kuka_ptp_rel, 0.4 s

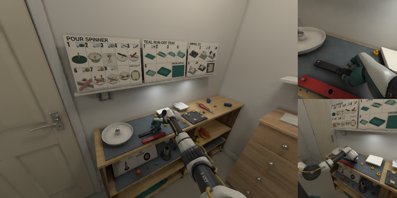R joints 39 41 58 62 -67 -5, 579 -499 25, 8 43 -90, 98 -18 0, 8, tips 15 31 124, 17 64 125, 6 43 71, -10 40 62, -21 40 56. Torso joints 345. Base. Head -38 24. Camera 85 -62 617, 71 -55 -44, -61 -79 2

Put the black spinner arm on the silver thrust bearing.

PTP_REL {A1 -3.58, A2 1.44, A3 15.50, A4 -5.68, A5 -2.78, A6 18.70}
GRIP(0.0)
SET_thumb({thumb_x -1.1, thumb_y -5.4, thumb_z 2.8})
SET_index({index_x -1.3, index_y 4.1, index_z 2.1})
SET_middle({middle_x 0.0, middle_y 0.1, middle_z -2.6})
SET_ring({ring_x 0.1, ring_y 0.0, ring_z -2.7})
SET_little({little_x -0.4, little_y -0.1, little_z -1.6})
